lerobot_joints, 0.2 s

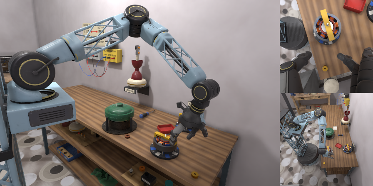R joints -3 63 -54 103 -110 -70 101, 611 -288 144, 2 32 -95, 99 -10 -1, 82, tips 0 -60 176, 30 119 162, 0 46 178, -30 125 157. Torso joints 632. Base. Camera 13 -741 583, 57 77 -29, 81 -59 3
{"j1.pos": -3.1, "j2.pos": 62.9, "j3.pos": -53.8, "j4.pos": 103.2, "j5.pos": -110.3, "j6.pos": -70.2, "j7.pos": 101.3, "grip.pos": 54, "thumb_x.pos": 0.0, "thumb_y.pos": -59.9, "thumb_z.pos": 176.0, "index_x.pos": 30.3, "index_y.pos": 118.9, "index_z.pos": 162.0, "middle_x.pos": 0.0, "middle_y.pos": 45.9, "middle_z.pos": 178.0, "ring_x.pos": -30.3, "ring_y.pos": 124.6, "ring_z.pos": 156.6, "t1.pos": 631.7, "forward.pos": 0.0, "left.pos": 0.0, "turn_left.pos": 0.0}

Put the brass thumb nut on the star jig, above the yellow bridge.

{"j1.pos": -3.2, "j2.pos": 64.7, "j3.pos": -54.2, "j4.pos": 100.7, "j5.pos": -114.0, "j6.pos": -67.0, "j7.pos": 90.4, "grip.pos": 42, "thumb_x.pos": 0.0, "thumb_y.pos": -50.9, "thumb_z.pos": 176.0, "index_x.pos": 30.3, "index_y.pos": 124.5, "index_z.pos": 156.6, "middle_x.pos": 0.0, "middle_y.pos": 34.9, "middle_z.pos": 178.0, "ring_x.pos": -30.3, "ring_y.pos": 124.7, "ring_z.pos": 156.6, "t1.pos": 631.7, "forward.pos": 0.0, "left.pos": 0.0, "turn_left.pos": 0.0}
